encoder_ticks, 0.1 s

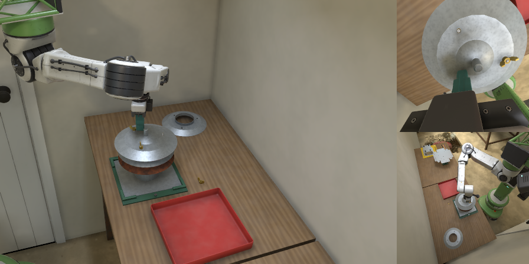R joints 78 102 -111 127 -93 66 -95, 624 -111 204, -1 0 -100, -61 -79 0, 0. Torso joints 556. Base. Camera 5 -1141 1044, 54 61 -58, 78 -63 6
2935,3204,783,3489,992,2802,966,0,556,0,0,2048

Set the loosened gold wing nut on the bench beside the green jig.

2934,3204,784,3490,991,2802,968,0,556,0,0,2048
